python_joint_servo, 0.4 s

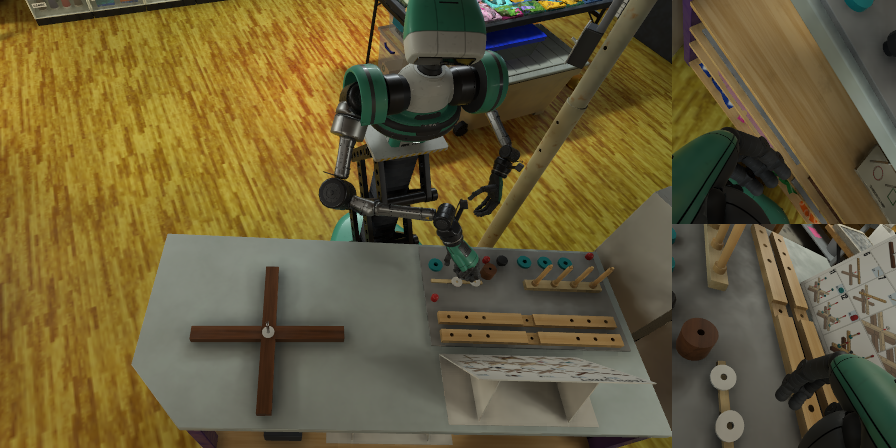R joints 45 26 -49 101 40 -73 16, 509 -21 948, -1 -1 -100, 81 59 -1, 58, tips 15 11 124, 23 83 125, 6 84 125, -10 40 66, -22 39 60. L joints -55 26 22 134 67 -53 62, 238 215 861, 12 -90 -41, -58 -40 71, 56, tips 15 -11 124, 21 -82 125, 4 -83 125, -12 -82 121, -28 -85 109. Torso joints 323. Base. Camera 1022 -663 2077, -55 23 -80, 29 95 8
right.servo_j([0.793, 0.459, -0.856, 1.761, 0.697, -1.280, 0.275])
right.gripper.move(0.058)
right.move_thumb(0.015, 0.011, 0.124)
right.move_index(0.023, 0.083, 0.125)
right.move_middle(0.006, 0.084, 0.125)
right.move_ring(-0.010, 0.040, 0.066)
right.move_little(-0.022, 0.039, 0.060)
left.servo_j([-0.954, 0.453, 0.377, 2.345, 1.162, -0.930, 1.076])
left.gripper.move(0.056)
left.move_thumb(0.015, -0.011, 0.124)
left.move_index(0.021, -0.082, 0.125)
left.move_middle(0.004, -0.083, 0.125)
left.move_ring(-0.012, -0.082, 0.121)
left.move_little(-0.028, -0.085, 0.109)
torso.move(0.323)
base.move(0.000, 0.000, 0.000)

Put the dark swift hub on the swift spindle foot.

right.servo_j([0.918, 0.181, -0.964, 1.465, 0.807, -1.204, -0.003])
right.move_little(-0.021, 0.039, 0.059)
left.servo_j([-0.954, 0.453, 0.377, 2.344, 1.163, -0.930, 1.074])
left.move_thumb(0.015, -0.012, 0.124)
left.move_index(0.021, -0.083, 0.125)
left.move_middle(0.004, -0.082, 0.125)
